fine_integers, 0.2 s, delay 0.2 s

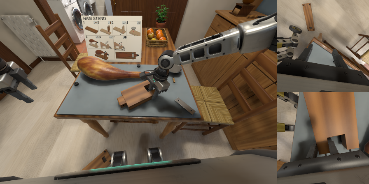R 408 -108 804, -8 19 -98, 92 38 -1, 32. L 395 435 898, -1 2 -100, 95 31 0, 66. Base. Head -5 53. Camera 114 -7 1227, 60 -5 -80, -9 -100 0
40808,-10757,80355,-16473,-24611,-1619,3177,39494,43453,89781,-18356,-25235,-232,6592,0,0,0,-887,9255

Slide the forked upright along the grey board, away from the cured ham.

43387,-16269,80514,-10622,-27454,-1115,0,39478,43463,89763,-18356,-25232,-239,6592,1,2,-6,-883,9251
